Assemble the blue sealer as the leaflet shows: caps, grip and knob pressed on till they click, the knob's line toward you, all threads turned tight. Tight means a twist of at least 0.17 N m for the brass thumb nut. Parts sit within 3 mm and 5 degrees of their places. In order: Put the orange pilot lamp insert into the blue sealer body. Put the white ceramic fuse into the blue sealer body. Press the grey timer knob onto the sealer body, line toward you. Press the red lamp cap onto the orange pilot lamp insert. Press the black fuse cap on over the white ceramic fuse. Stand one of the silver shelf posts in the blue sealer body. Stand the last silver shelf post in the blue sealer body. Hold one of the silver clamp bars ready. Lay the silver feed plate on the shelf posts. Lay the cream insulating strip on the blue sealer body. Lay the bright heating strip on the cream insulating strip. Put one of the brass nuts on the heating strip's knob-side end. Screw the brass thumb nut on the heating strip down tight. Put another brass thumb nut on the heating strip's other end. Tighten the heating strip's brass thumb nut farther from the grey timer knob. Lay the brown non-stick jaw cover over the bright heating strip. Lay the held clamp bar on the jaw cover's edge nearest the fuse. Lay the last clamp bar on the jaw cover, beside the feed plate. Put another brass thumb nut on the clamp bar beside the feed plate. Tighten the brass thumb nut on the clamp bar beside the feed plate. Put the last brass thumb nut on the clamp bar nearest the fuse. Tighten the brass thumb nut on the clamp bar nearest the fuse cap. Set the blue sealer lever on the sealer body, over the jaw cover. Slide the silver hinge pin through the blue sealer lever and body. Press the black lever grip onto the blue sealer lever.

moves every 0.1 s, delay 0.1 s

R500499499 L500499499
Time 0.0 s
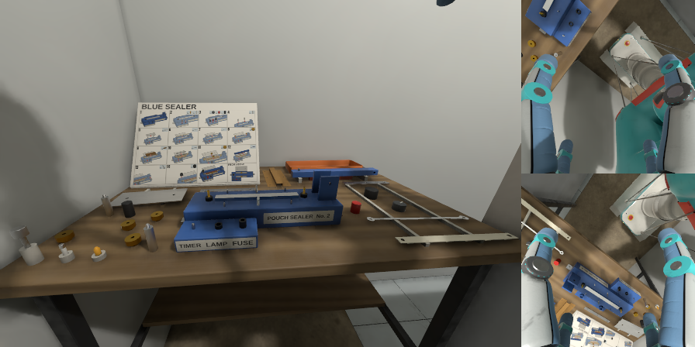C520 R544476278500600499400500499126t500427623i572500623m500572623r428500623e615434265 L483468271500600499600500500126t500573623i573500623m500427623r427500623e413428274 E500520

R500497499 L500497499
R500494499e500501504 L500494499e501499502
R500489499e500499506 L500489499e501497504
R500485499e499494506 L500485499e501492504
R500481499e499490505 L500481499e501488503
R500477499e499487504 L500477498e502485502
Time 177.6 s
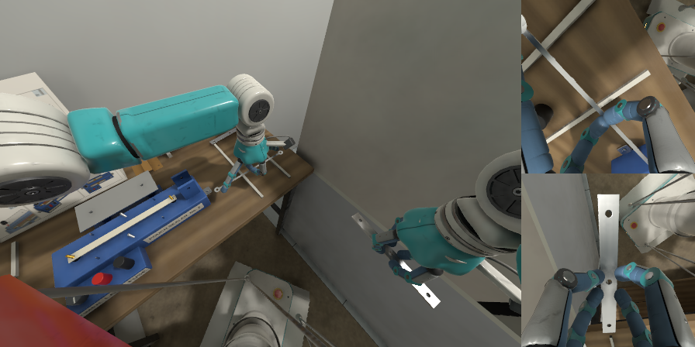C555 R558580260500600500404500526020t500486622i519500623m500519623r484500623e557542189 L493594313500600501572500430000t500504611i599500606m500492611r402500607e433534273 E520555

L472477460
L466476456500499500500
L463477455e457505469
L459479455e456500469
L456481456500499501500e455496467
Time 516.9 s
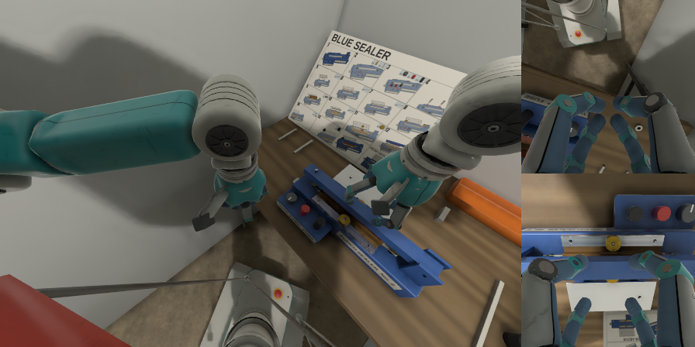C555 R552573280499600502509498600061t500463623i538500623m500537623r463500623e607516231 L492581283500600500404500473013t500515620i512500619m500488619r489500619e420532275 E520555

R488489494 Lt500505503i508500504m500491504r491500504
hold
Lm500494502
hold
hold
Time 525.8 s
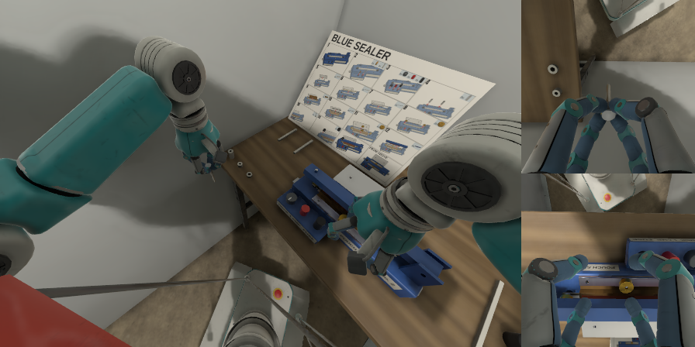C555 R544580265500600500508500600061t500463623i538500623m500537623r463500623e581539204 L469580308500600500492500400009t500511622i511500622m500488623r488500622e425541252 E520555

R500499500
hold
hold
B499500497
Li477501484m499524484r524501484 B497500489
B495500477
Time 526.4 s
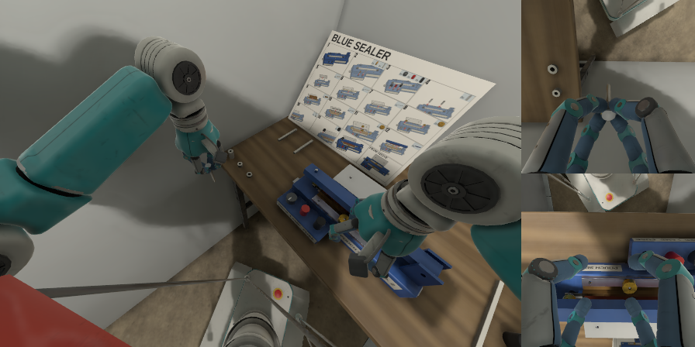C555 R544580265500600500508500600061t500463623i538500623m500537623r463500623e580539203 L469580308500600500492500400009t500511622i511500622m500488623r488500622e425541252 E520555

B492500465
B489499454
R500499499500501500500 L500499499500501500500 B487498445
L501499500 B485498435
B483497425
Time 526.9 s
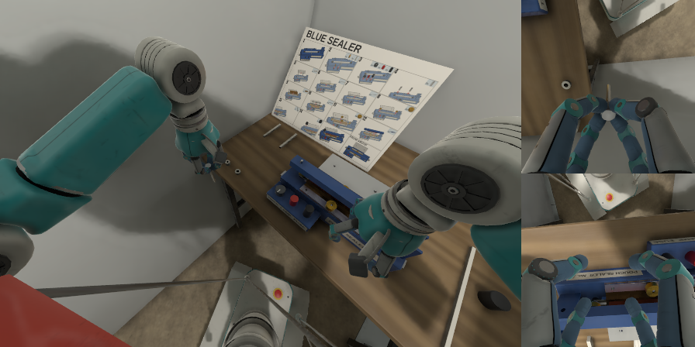C555 R544580265500600500509500600061t500463623i538500623m500537623r463500623e581539204 L469580308500600500491500400009t500511622i511500622m500488623r488500622e425541252 E520555

R500499499 B482496417
L500498500 B481495408
R501499500 B480493401
L501499500 B480492398
B480491396
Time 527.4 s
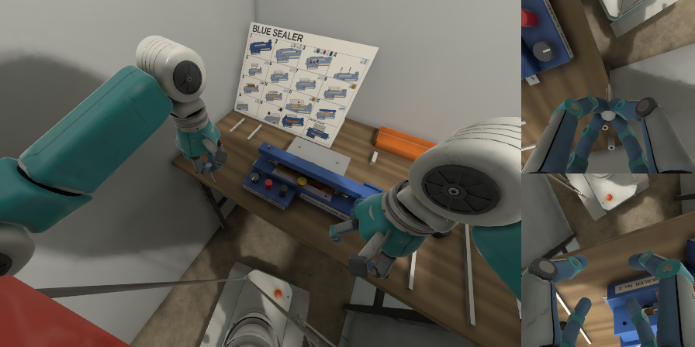C555 R544580265500600500509500600061t500463623i538500623m500537623r463500623e581539204 L470580308500600500491500400009t500511622i511500622m500488623r488500622e425541253 E520555

R500499499 Li477501484m499524484r524501484 B480489398
Li477501484m499524484r524501484 B481488403
Li477501484m499524484r524501484 B482486408
Li477501484m499524484r524501484 B485485417
Li477501484m499524484r524501484 B487483426
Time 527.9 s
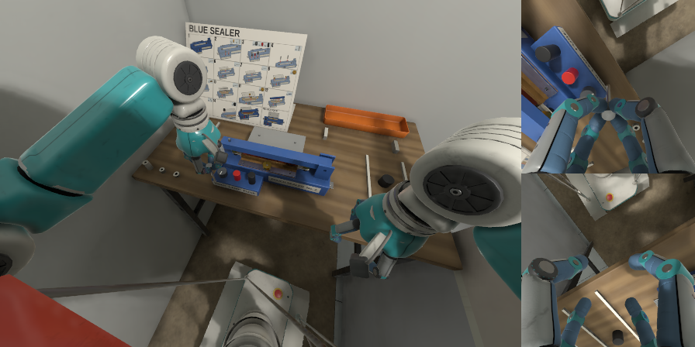C555 R545580265500600500509500600061t500463623i538500623m500537623r463500623e581539203 L470580308500600500491500400009t500511622i511500622m500488623r488500622e425541253 E520555

Li477501484m499524484r524501484 B490482438
R500499501 Li477501484m499524484r524501484 B493481452
L499499500i477501484m499524484r524501484 B496480466
R499499501 Li477501484m499524484r524501484 B499479477
Li477501484m499524484r524501484 B501479478
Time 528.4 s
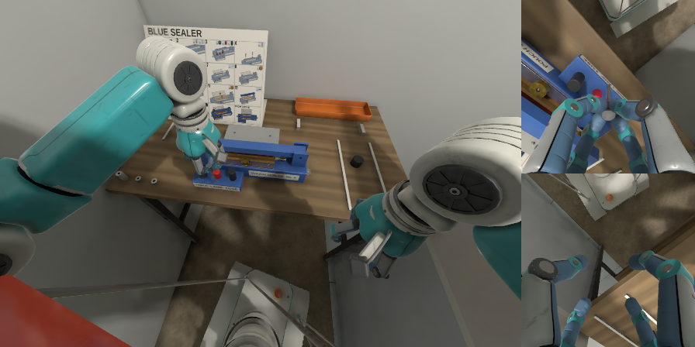C555 R545580265500600500509500600061t500463623i538500623m500537623r463500623e581539204 L470580308500600500491500400009t500511622i511500622m500488623r488500622e425541253 E520555

Li477501484m499524484r524501484 B503478473
Li477501484m499524484r524501484 B504478463
Li477501484m499524484r524501484 B504477457
Li477501484m498524484r524501484 B504476450
Li477501484m498524484r524501484 B505476440
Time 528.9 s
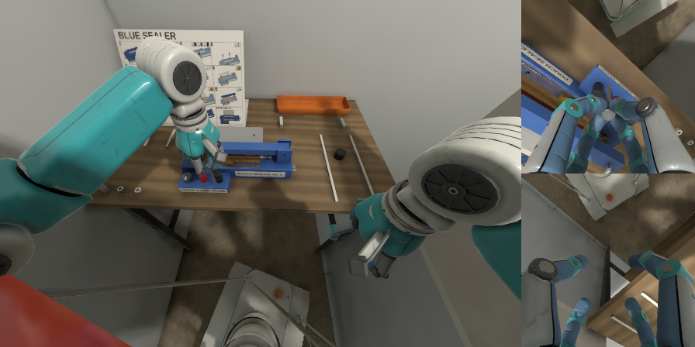C555 R544580265500600500509500600061t500463623i538500623m500537623r463500623e580539202 L469580308500600500491500400009t500511622i511500622m500488623r488500622e426541254 E520555

R500499499 Li477502484m498524484r524502484 B506475435
R501499500 Li477502484m498524484r524502484 B505474433
L501499500i477502484m498524484r524502484 B505473431
Li477502484m498524484r524502484 B505471429
Li477502484m498524484r524502484 B505470431
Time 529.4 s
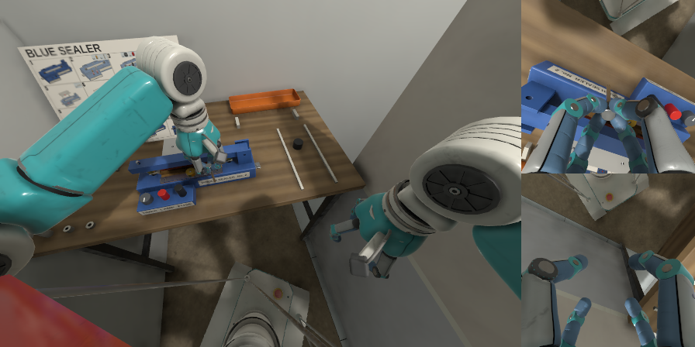C555 R545580265500600500509500600061t500463623i538500623m500537623r463500623e581539204 L470580308500600500491500400009t500511622i511500622m500488623r488500622e426541253 E520555

Li477502484m498524484r524502484 B504469431
Li477502484m498524484r524502484 B504467433
Li477502484m498524484r524502484 B504465438
Li477502484m498524484r524502484 B503463447
Li477502484m498524484r524502484 B502462458
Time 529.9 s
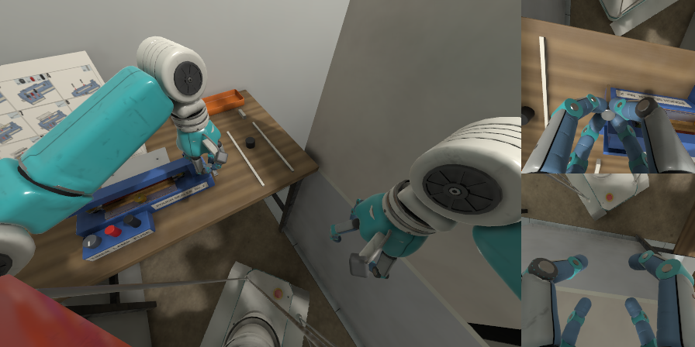C555 R545580265500600500509500600061t500463623i538500623m500537623r463500623e581539204 L470580308500600500491500400009t500511622i511500622m500488623r488500622e426541253 E520555

Li477502484m498524484r524502484 B502460462
L499498499i477502484m498524484r524502484 B501459470
Li477502484m498524484r524502484 B501458484
Li477502484m498524484r524502484 B500457489
Li477502484m498524484r524502484
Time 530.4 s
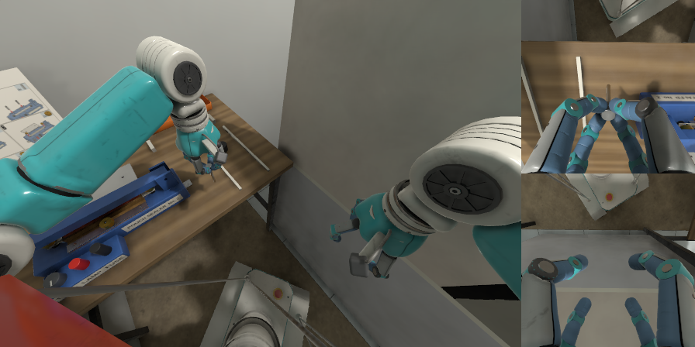C555 R545580265500600500509500600061t500463623i538500623m500537623r463500623e581539203 L470580308500600500491500400009t500511622i511500622m500488623r488500622e425541252 E520555

L499499499i477502484m498524484r524502484
Li477502484m498524484r524502484
Li477502484m498524484r524502484
Li477502484m498524484r524502484
Li477502484m498524484r524502484
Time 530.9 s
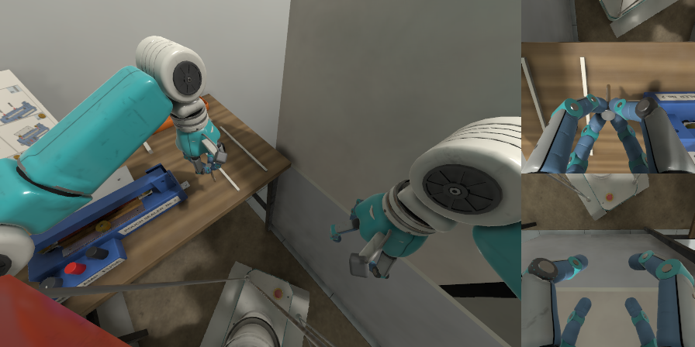C555 R545580265500600500509500600061t500463623i538500623m500537623r463500623e581539203 L469580308500600499491500400009t500511622i511500622m500488623r488500622e425541252 E520555

Li477502484m498524484r524502484
Li477502484m498524484r524502484
Li477502484m498524484r524502484
Li477502484m498524484r524502484
Li477502484m498524484r524502484 B500500500
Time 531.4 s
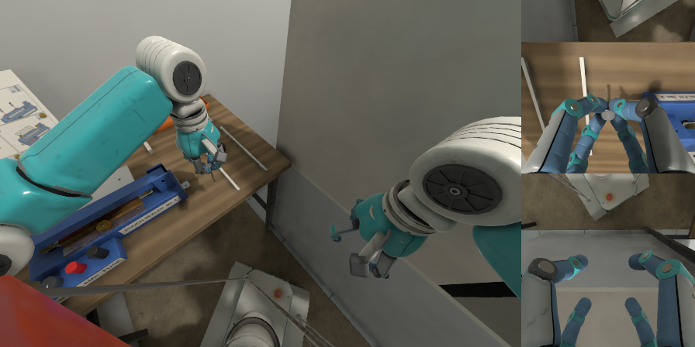C555 R545580265500600500509500600061t500463623i538500623m500537623r463500623e581539203 L470580308500600500491500400009t500511622i511500622m500488623r488500622e425541252 E520555

L499500499500502501500i477502484m498524484r524502484
L498503498499505502500i477502484m498524484r524502484e503500499
R500499499 L497505498498510505500i477502484m498524484r524502484e507501499
L496507493497515507500i477502484m498524484r524502484e509501498
L493509492497520510500i477502484m498524484r524502484e510501497
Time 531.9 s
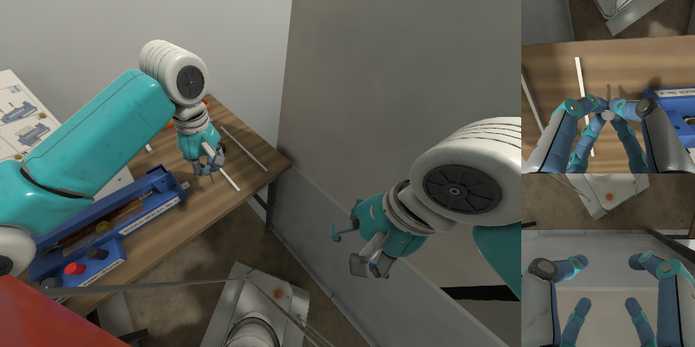C555 R545580265500600500509500600061t500463623i538500623m500537623r463500623e581539203 L469581307496600498483498401009t500511622i511500622m500488623r488500622e426541252 E520555

L492509492497524512500i477502484m498524484r524502484e510501494
L491509492497528514500t499483489i477502484m498524484r524502484e510501491
L491506490499532516500t499483489i477502484m498524484r524502484e510502486
L491503488501534518500i477502484m498524484r524502484e508503480
R499498499 L493500489503535518500i477502485m498524485r524502485e505503474
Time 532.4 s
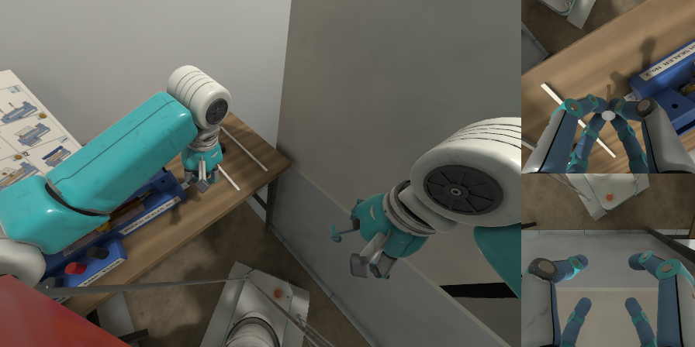C555 R545580265500600500509500600061t500463623i538500623m500537623r463500623e581539203 L463587303469595503438483423009t500511622i511500622m500488623r488500622e432542245 E520555

L495498491505534516500t499483490i477502485m498524485r524502485e501501470
L497495491507532514500i477502484m498524484r524502484e497500466
L499493491508529513500i477502484m498524484r524502484e494499466
L500491492508526511500t499483489i477502484m498524484r524502484e493499468
L501491493508521508500t499483489i477502484m498524484r524502484e492498472
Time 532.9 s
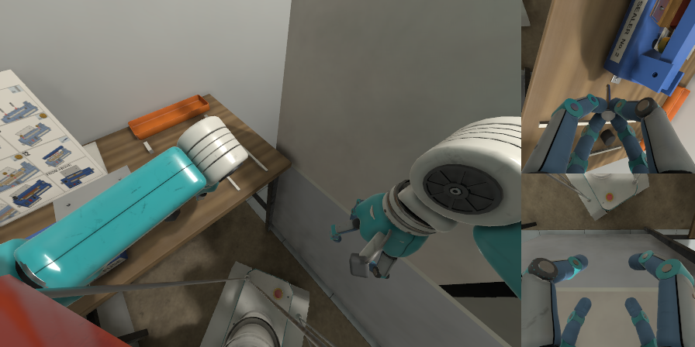C555 R545580265500600500509500600061t500463623i538500623m500537623r463500623e581539204 L461585299455582537412467466009t500511622i511500622m500488623r488500622e431542229 E520555

R500499500 L501492495506515506500t499483489i477502484m498524484r524502484e493497479
L501494497504509503500t499483489i477502484m498524484r524502484e496498488
Lt499483489i477502484m498524484r524502484
Lt499483489i477502484m498524484r524502484
Lt499483489i477502484m498524485r524502484
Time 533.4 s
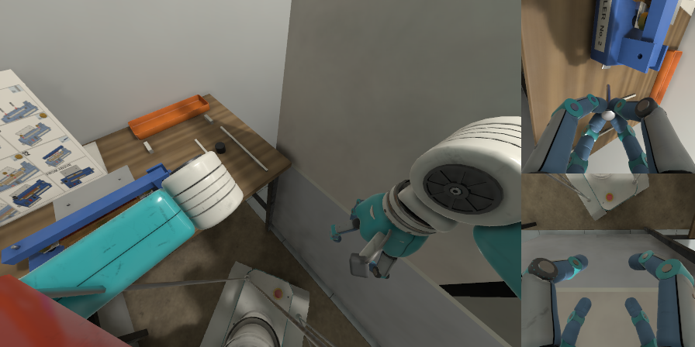C555 R545580265500600500509500600061t500463623i538500623m500537623r463500623e581539204 L462582297459575551409463481009t500511622i511500622m500488623r488500622e429541223 E520555

Lt499483489i477502484m498524485r524502484
L499499499500501501500t499483489i477502484m498524484r524502484
L498500498500504506500t499483489i477502484m498524484r524502484
L497501496499509512500t499483489i477502484m498524484r524502484
L496502494499514518500t499483489i477502484m498524485r524502484
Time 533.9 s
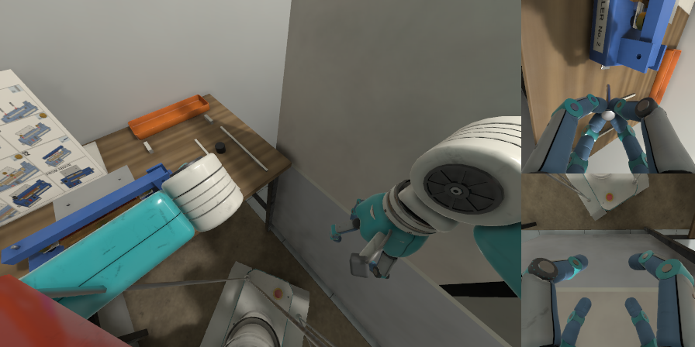C555 R545580265500600500509500600061t500463623i538500623m500537623r463500623e581539203 L461582297457574552410460483009t500511622i511500622m500488623r488500622e428541223 E520555

L495503492499517522500t499483489i477502484m498524485r524502484
L494503491498518526500t499483489i477502484m498524485r524502484
L494503491497518528500t499483489i477502484m498524484r524502484
L495503491496516529500t499483489i477502484m497524484r524502484
L495504491495515530500t499483489i477502484m497524485r524502484e503500498
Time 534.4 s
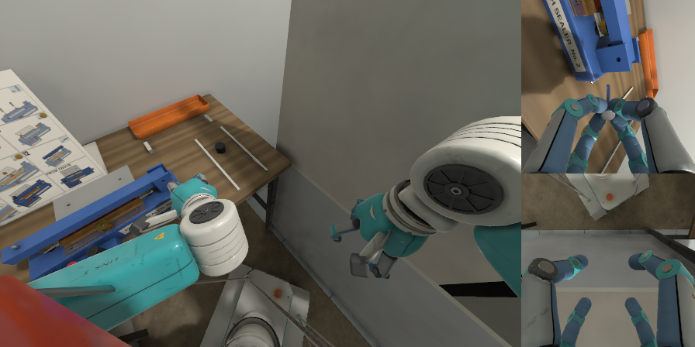C555 R545580265500600500509500600061t500463623i538500623m500537623r463500623e581539203 L458584293447555564434426510009t500511622i511500622m500488623r488500622e423542226 E520555

L494504491495513531500t499483489i477502484m497524485r524502484e509499490
L495504490495512532500t499483489i477502484m497524485r524502484e510499490
L495504491494510532500t499483489i477502484m497524485r524502484e511499492
L495505492494509532500t499483489i477502484m497524485r524502484e512499494
L495505492494507530500t499483489i477502484m497524485r524502484e512499497
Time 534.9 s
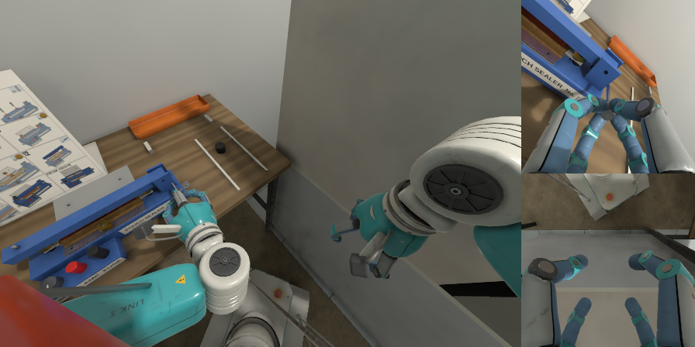C555 R545580265500600500509500600061t500463623i538500623m500537623r463500623e581539203 L455587289438526574496405530009t500511622i511500622m500488623r488500622e429541223 E520555

L496504493495504527500t499483489i477502484m497524485r524502484e513499497
L496502495496502521500t499483489i477502484m497524485r524502484e511500499
L498502496497502515500t499483489i477502484m497524485r524502484e507500501
L499500498498501508500t499483489i477502484m497524485r524502484
Lt499483489i477502484m497524485r524502484
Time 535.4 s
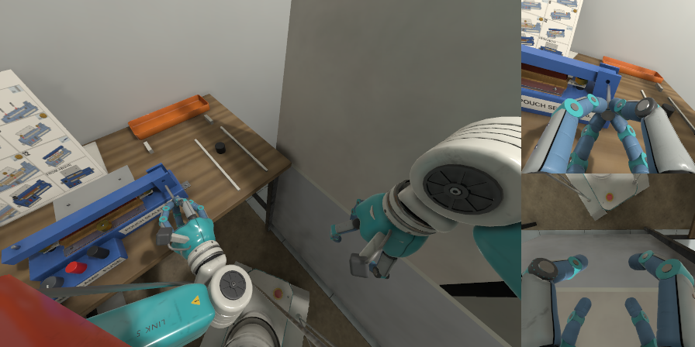C555 R545580265500600500509500600061t500463623i538500623m500537623r463500623e581539203 L453589286437507577536414536009t500511622i511500622m500488623r488500622e433541222 E520555

Lt499483489i477502484m497524485r524502484
Lt499483489i477502484m497524485r524502484
L499500500t499483489i477502484m497524485r524502484
L498501501t499483489i477502484m497524485r524502484
L498501503t499483489i477502484m497524485r524502484
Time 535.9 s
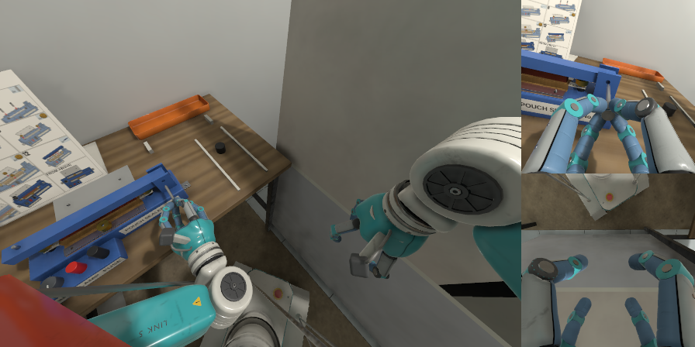C555 R545580265500600500509500600061t500463623i538500623m500537623r463500623e581539203 L453589286437507577536414537009t500511622i511500622m500488623r488500622e433541222 E520555

L498501504500499500500t499483489i477502484m497524485r524502484
L497501503t499483489i477502484m497524485r524502484
L497501503t499483489i477502484m497524485r524502484
L496500503t499483489i477502484m497524485r524502484
L497499504t499483489i477502484m497524485r524502484
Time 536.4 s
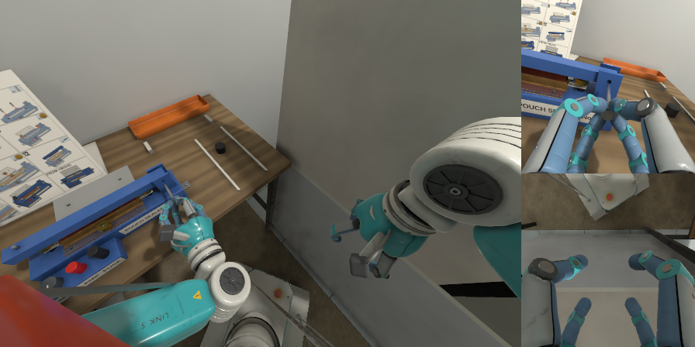C555 R545580265500600500509500600061t500463623i538500623m500537623r463500623e581539203 L451590287436507577536414537009t500511622i511500622m500488623r488500622e433541224 E520555

L497499504t499483489i477502484m497524485r524502484
L497499504t499483489i477502484m497524485r524502484
L496499504t499483489i477502484m497524485r524502484
L496499504t499483489i477502484m497524485r524502484
L496499504t499483489i477502484m497524485r524502484
